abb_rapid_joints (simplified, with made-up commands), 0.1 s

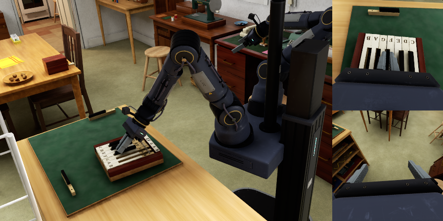R joints 13 -44 -14 137 13 37 119, 297 -308 247, 80 14 -59, 24 -97 9, 110. L joints 51 14 23 129 65 -45 129, 358 507 71, 30 66 -69, 91 -42 0, 9. Torso joints 461. Base. Camera -545 1221 844, 59 -65 -48, -77 -63 -9
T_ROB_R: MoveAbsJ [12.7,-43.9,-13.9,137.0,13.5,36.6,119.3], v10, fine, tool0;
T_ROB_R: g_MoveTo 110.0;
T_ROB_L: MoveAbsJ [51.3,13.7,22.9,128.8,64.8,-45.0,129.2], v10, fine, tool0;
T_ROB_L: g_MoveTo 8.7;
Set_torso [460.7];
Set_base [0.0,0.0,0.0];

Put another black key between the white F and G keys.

T_ROB_L: MoveAbsJ [51.2,13.5,23.0,128.8,65.0,-45.0,129.0], v10, fine, tool0;
T_ROB_L: g_MoveTo 23.7;
Set_base [-0.2,0.0,0.0];
